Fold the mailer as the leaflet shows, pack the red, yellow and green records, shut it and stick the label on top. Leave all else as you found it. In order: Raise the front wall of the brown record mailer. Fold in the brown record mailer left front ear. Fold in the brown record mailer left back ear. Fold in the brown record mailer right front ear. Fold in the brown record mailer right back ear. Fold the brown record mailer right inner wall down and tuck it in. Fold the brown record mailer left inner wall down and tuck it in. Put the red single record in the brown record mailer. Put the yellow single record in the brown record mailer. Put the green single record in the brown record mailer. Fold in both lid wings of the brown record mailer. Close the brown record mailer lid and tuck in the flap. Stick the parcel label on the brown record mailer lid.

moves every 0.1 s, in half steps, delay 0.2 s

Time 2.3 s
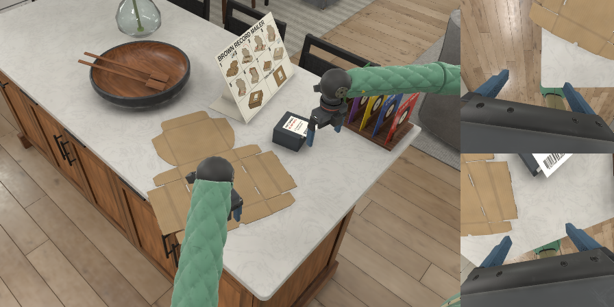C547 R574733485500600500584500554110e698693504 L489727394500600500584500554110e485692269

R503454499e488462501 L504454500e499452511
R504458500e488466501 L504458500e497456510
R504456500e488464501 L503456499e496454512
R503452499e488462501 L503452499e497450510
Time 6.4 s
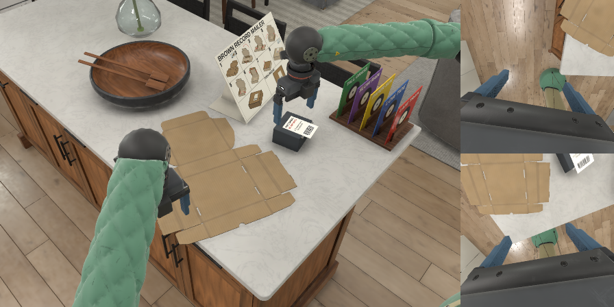C547 R542689461500600500582500557110e665649484 L461683366500600500582500557110e461648240

hold
hold
hold
R504498500 L504496500 E502504
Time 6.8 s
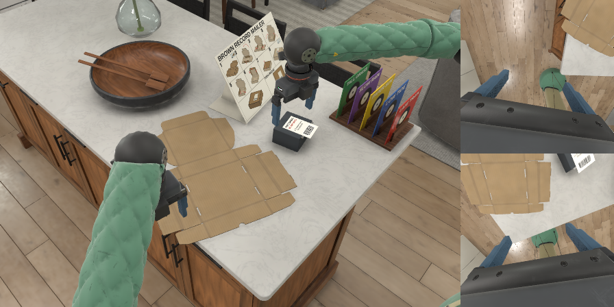C547 R541689459500600500582500557110e665649484 L460683365500600500582500558110e461648240

E507516
E513526
E512525
hold
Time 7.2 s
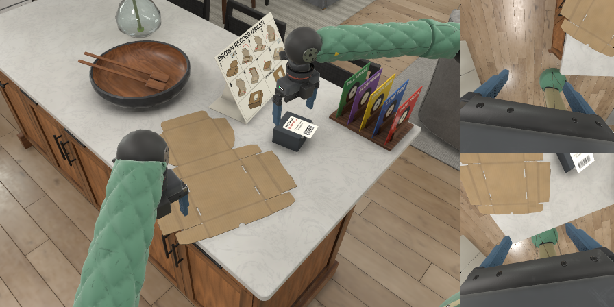C547 R541689460500600500582500557110e665649484 L460683365500600500582500557110e461649240

hold
hold
hold
hold
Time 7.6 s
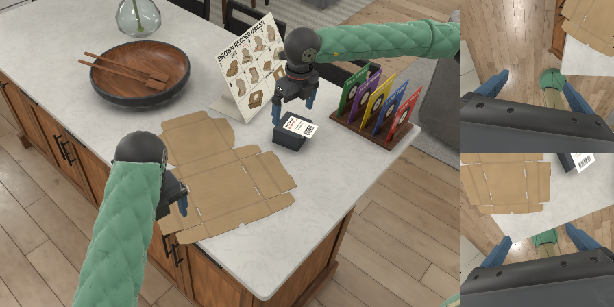C547 R541689460500600500582500557110e665649484 L460683365500600500582500557110e461648240

hold
hold
hold
R503498495499500502500
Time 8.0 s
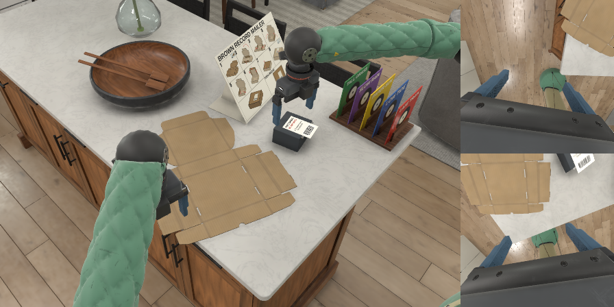C547 R541689460500600500582500557110e665649484 L460683365500600500582500557110e461649240

R500498488495502504500
R496500483491504506500e488506500
R493502477488504507500e488504500
R492502469485506509500e488506500
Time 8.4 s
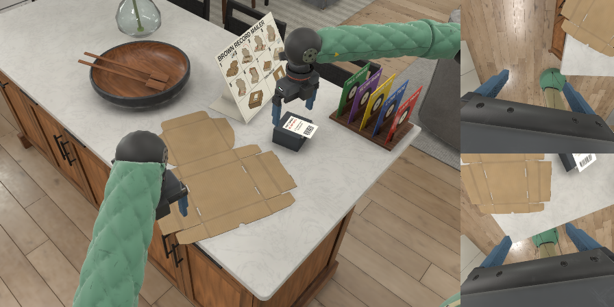C547 R541689458499600498582502557110e665649484 L460683365500600500582500557110e461649240

R487500461480508509500e492512502
R485500457476508511500e492512502
R482498450473510513500e492512502
R482494446470514514500e493514503
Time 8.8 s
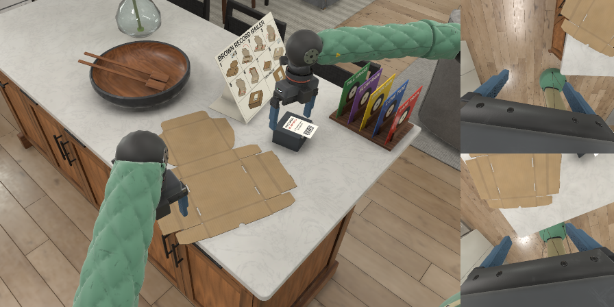C547 R538690452492599486585514552110e666650484 L460683365500600500582500557110e461649240

R478490441467518515500e495516504
R476484437463520514500e493514503
R475478434458522514500e498516503
R473470435454524513500e498518503
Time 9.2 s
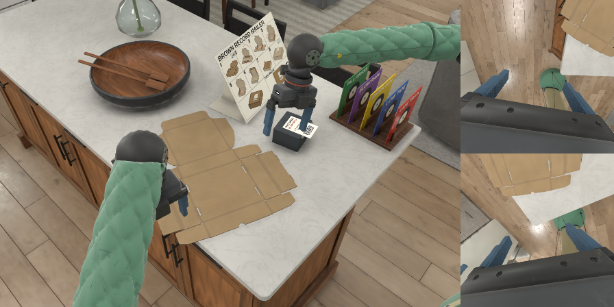C547 R532689440480592467587532537110e667651485 L460683365500600500582500557110e461648240

R471464437449526513500e500518504
R471456441446530511500e500518504
R468448446442534508500e501520506
R467444455442536506500e501522506
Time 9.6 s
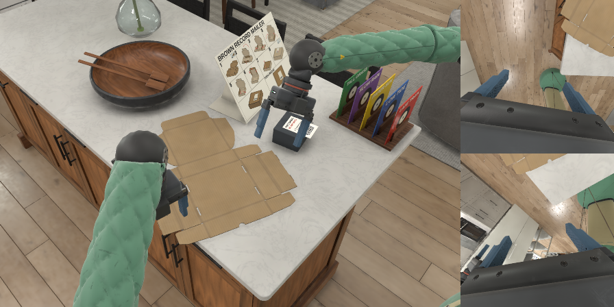C547 R526683427465575444588547508110e669652486 L460683365500600500582500557110e461648240

R466440464440538502500e501522506
R463434476435540501500e500522504
R463434491433542498500e501524506
R463436505431546494500e503526507
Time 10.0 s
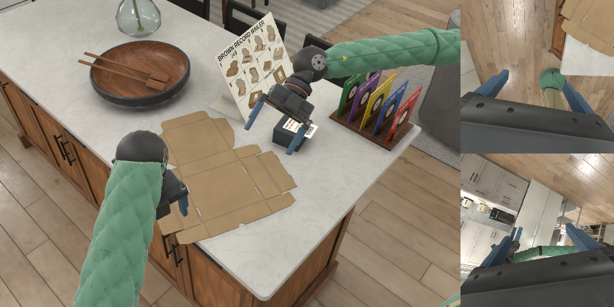C547 R518672419446547430583544465110e672654486 L460683365500600500582500557110e461649240

R465442521430546491500e503526507
R467452536428546490500e501526506
R469464549426548486500e506526506
R470476562426550482500
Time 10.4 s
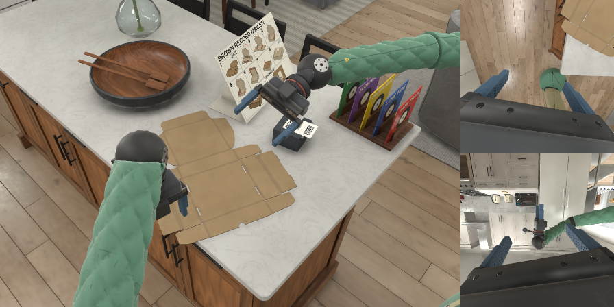C547 R510660421425516436566513426110e674656487 L460683365500600500582500557110e461648240

R475490572427550480500
R482508576427550477500
R485528576423550472500e495522504
R484548566419548467500e480520502
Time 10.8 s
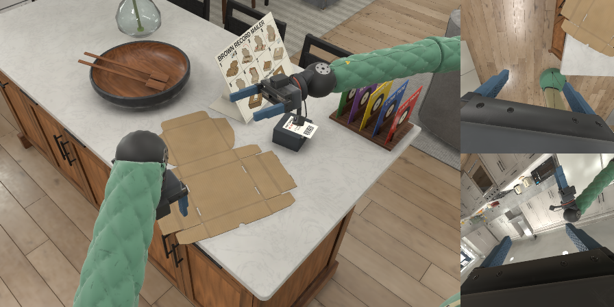C547 R503657434407500462535462414110e677659488 L460683365500600500582500557110e461649240

R484568547417544463500e468524501
R486578529419538463500e464522501
R491586518423536461500e462516500
R500596512427538458500e461514499
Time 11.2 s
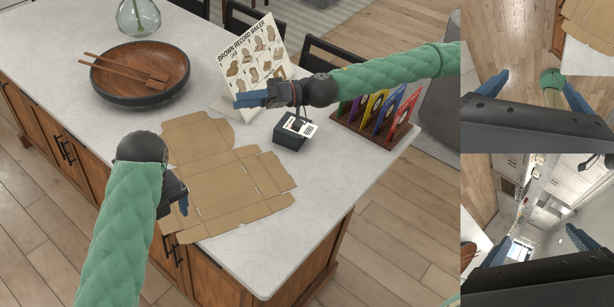C547 R500668446401510492496416446110e674663488 L460683365500600500582500557110e461649240

R511602509430540458500e463512498
R524602518430544458500
R539602532433550457500
R553602543434558455500
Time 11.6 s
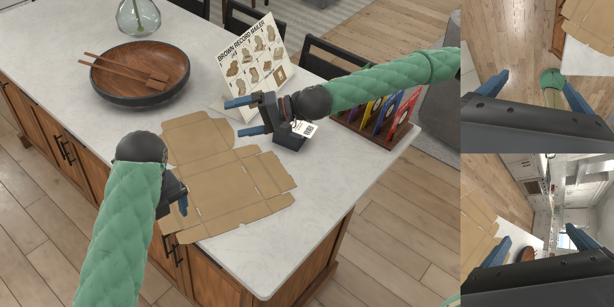C547 R499689449407537506463407501110e670666488 L460683365500600500582500557110e461649240

R564596545439560454500
R570588540444560455500
R573578530449558458500
R574568518455552459500
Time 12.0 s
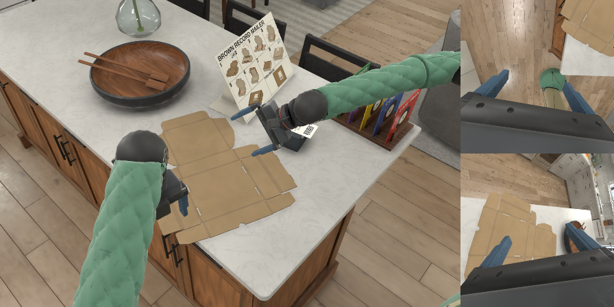C547 R510710458429569515450436559110e670669489 L460683365500600500582500557110e461648240

R575558512461550461500
R572548506467544462500
R570544502471538463500e490520501
R565540501478534464500e492522502
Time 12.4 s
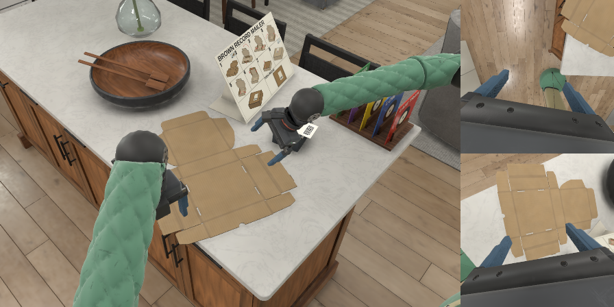C547 R525724461457589511466473590110e671671489 L460683365500600500582500557110e461649240

R559536504484528469500e486522500
R553532506488522471500
R546530506493516474500
R540526504495512478500
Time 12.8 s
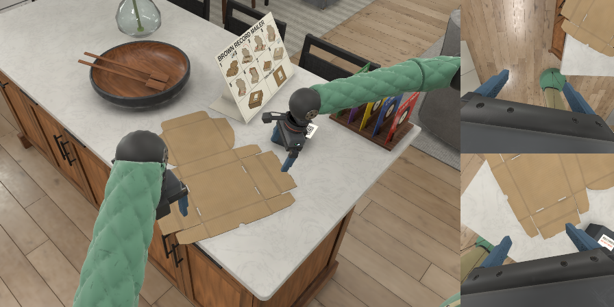C547 R538733462481598504485493599110e672675489 L460683365500600500582500557110e461648240

R533520504497508482500
R526514504497506486500
R519508503499504490500
R513504501499502494500
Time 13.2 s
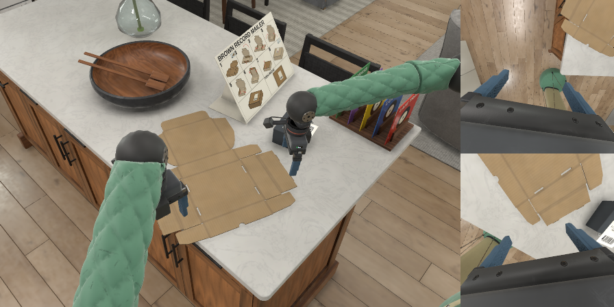C547 R545739463496600501492499600110e671675489 L460683365500600500582500557110e461648240

hold
hold
hold
hold
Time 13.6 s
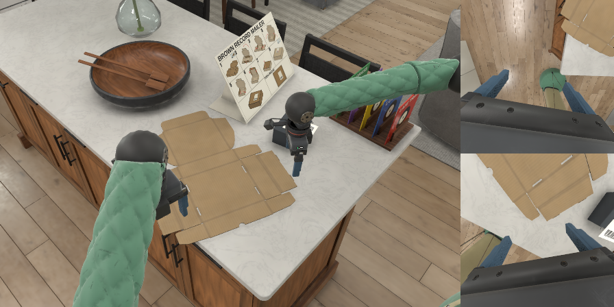C547 R547740463500600500494500600110e671675489 L460683365500600500582500557110e461648240

hold
R504496498
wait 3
R495506490500496500500 L513522535500514500480
R485516479500494500460 L523548569500530500500
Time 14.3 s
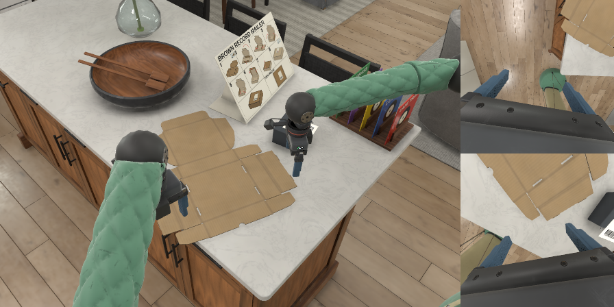C547 R547740463500600500494500600110e671675489 L460683365500600500582500557110e461648240

R481526474500494500460 L526566590500538500500
R482526477500494500460 L523564590500538500500e485468595
R482524472500492500460 L523562586502538501500
R483522470500492500460 L527562584502538501500
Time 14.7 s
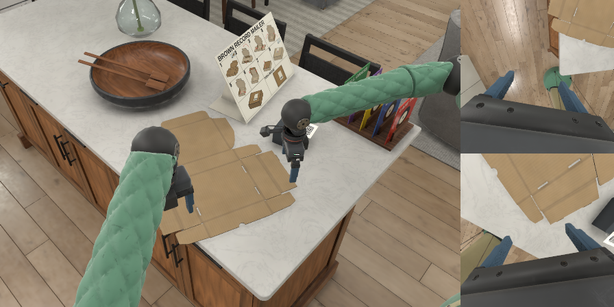C547 R543745459500600500489500599087e666678489 L464695381500600499593500537090e458643255

R483520470500494500460 L527560581502538501500
R481520471501494503460 L526560585502538501500e490488612
R481522474501494503472 L525562587500538500500
R482524472500492500500 L527564588500538500500
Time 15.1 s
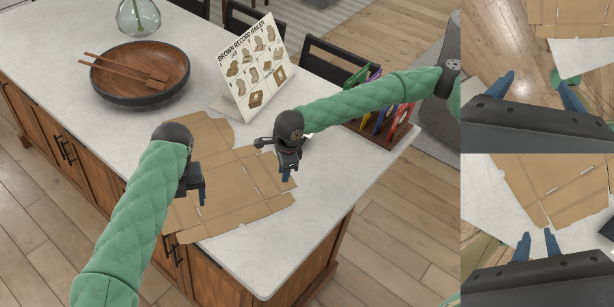C547 R538750453500600500484500599007e660681488 L469708399500600499599500510090e456640273

R482524472500492500500 L527564588502538501500
R481524474500494500500 L525562587503538499500e499516613
R481522474500494500500 L523562586503538499500e502520615
R482522472500494500500 L523562586502538501500e505526615
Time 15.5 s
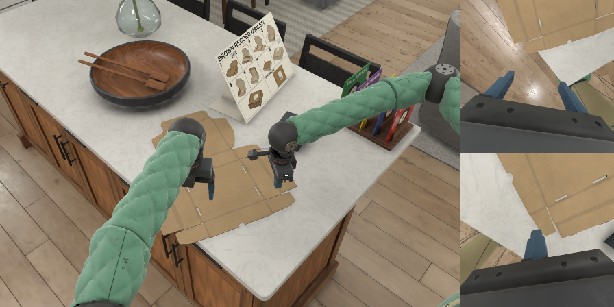C547 R534755448500600500479500598000e653684487 L474722417500600499599500483090e456641294

R483522470499494502500 L525562584502538501500e507534616
R483524470499492502500 L527562588502538501500e511538616
R483522475500492500500 L525562587502538501500e515540614
R481524474500494500500 L525562587502538501500
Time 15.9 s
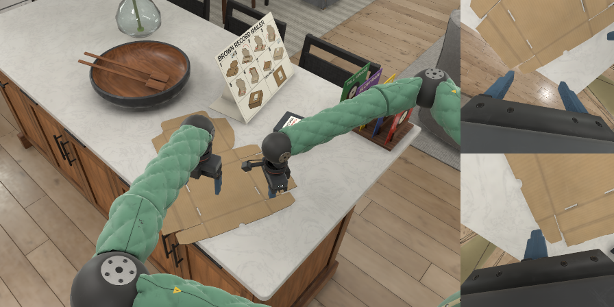C547 R530761442500600500475500597000e647687485 L478736435500600499590500457090e457645315

R481524474502494501500 L523560586502536501500
R483526475502494501500 L525562584500536500500
R483526478500494500500 L525562584500538500500e531554608
R485526479499494502500 L523560586502538501500
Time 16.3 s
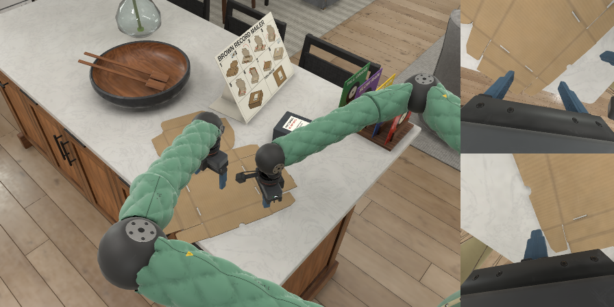C547 R525767437500600500470500595000e641690483 L483749453500600499575499434090e461654335

R487526483499494502500e470518488 L525560587502538501500
R491524485e476518489 L525562587502538501500
R495518492500498500500 L522566581502536501500
R498514496 L519568571502534501500
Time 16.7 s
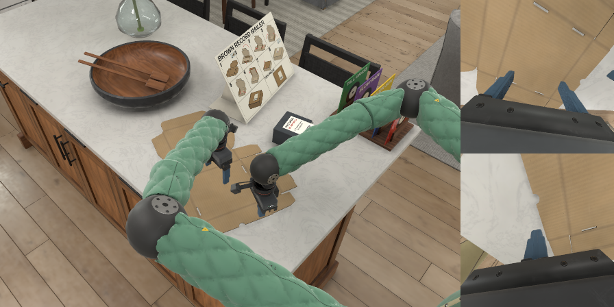C547 R522773433500600500467500594000e636693482 L488763472500600499555499416090e469663354

R500514500 L513560544502522501500
R500512500 L505544518e523546538
R501506498 L503522502
hold
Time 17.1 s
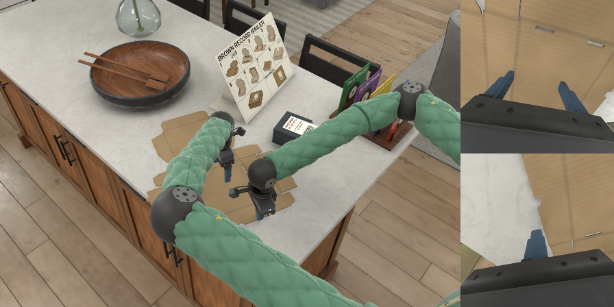C547 R521776434500600500466500594000e635695481 L491776482500600499540499408090e474673364

L501494498
hold
R502498501
hold
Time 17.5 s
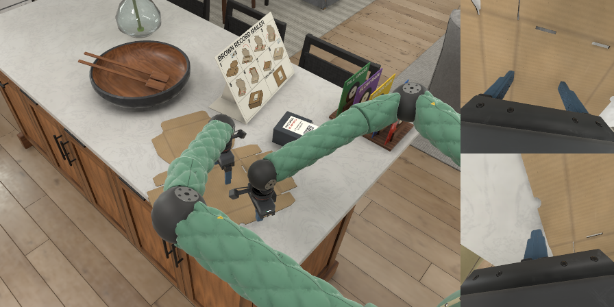C547 R521777433500600500466500594000e635696481 L491777482500600500540500408090e474674364

L501496498
L502494497
hold
hold
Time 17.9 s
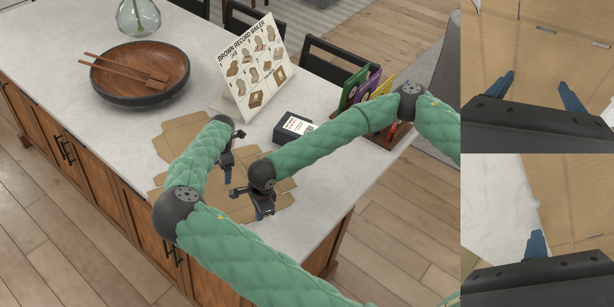C547 R521777434500600500466500594000e635696481 L490777482500600500540500408090e474674364

R502498501 L503496499
R502498501
R503502499 L504508498
R502508497 L505530492
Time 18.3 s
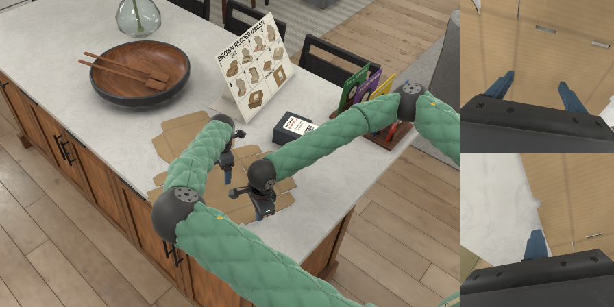C547 R521777434500600500466500594000e635696481 L490777482500600500540500408090e474673364

R502514497 L505544489500502500500
R501518498 L503542492
R501518498 L502528497e513532520
R501518498
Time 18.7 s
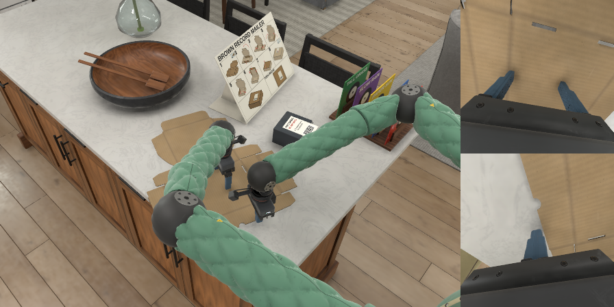C547 R521780433500600500466500594000e635698481 L491783481500600500540500408090e474677364

R500516500500502500500 L502526497
hold
hold
hold
